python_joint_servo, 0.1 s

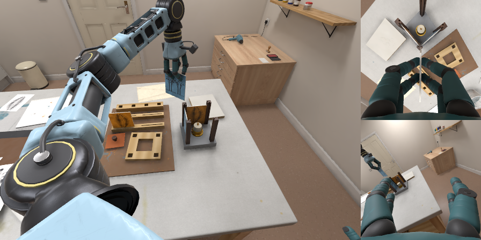R joints -28 25 16 141 79 -46 73, 425 -168 246, 72 68 -16, 57 -70 -43, 112, tips 19 -66 131, 19 66 131, -19 66 131, -19 -66 131. L joints 87 62 -65 64 85 -109 13, 514 475 288, 1 -11 -99, -98 -19 1, 0, tips 19 6 130, 19 -7 131, -19 -7 130, -19 5 130. Torso joints 789. Base. Head 45 45. Camera 110 59 622, 50 50 -70, 70 -71 0
right.servo_j([-0.482, 0.430, 0.278, 2.469, 1.386, -0.807, 1.274])
right.gripper.move(0.112)
right.move_thumb(0.019, -0.066, 0.131)
right.move_index(0.019, 0.066, 0.131)
right.move_middle(-0.019, 0.066, 0.131)
right.move_ring(-0.019, -0.066, 0.131)
left.servo_j([1.523, 1.084, -1.132, 1.109, 1.483, -1.898, 0.219])
left.gripper.move(0.000)
left.move_thumb(0.019, 0.006, 0.130)
left.move_index(0.019, -0.007, 0.131)
left.move_middle(-0.019, -0.007, 0.130)
left.move_ring(-0.019, 0.005, 0.130)
torso.move(0.789)
base.move(0.000, 0.000, 0.000)
head.move(0.780, 0.779)

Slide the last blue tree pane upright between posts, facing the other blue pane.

right.servo_j([-0.481, 0.431, 0.279, 2.471, 1.387, -0.808, 1.276])
left.servo_j([1.555, 0.917, -1.167, 1.114, 1.488, -1.939, -0.014])
left.move_thumb(0.019, -0.016, 0.116)
left.move_index(0.019, 0.027, 0.107)
left.move_middle(-0.019, 0.025, 0.108)
left.move_ring(-0.019, -0.025, 0.108)
head.move(0.779, 0.779)
